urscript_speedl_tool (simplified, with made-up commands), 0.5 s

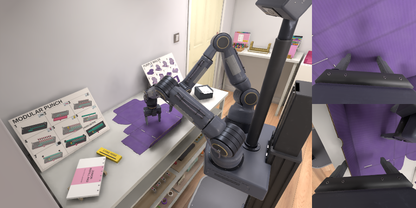R 98 702 956, -17 97 18, -66 -25 71, 100. L -63 759 970, -1 100 2, 94 0 33, 80. Base. Camera 1594, -3 54 84, 100 6 0

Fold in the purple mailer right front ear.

right: speedl(in_tool([-0.189, -0.005, 0.023, 0.42, -0.03, 0.14]), a=5)
right: rq_move(23)
left: speedl(in_tool([0.001, 0.001, 0.000, 0.00, 0.00, 0.00]), a=5)
left: rq_move(70)
set_base([0.000, 0.000, 0.000])
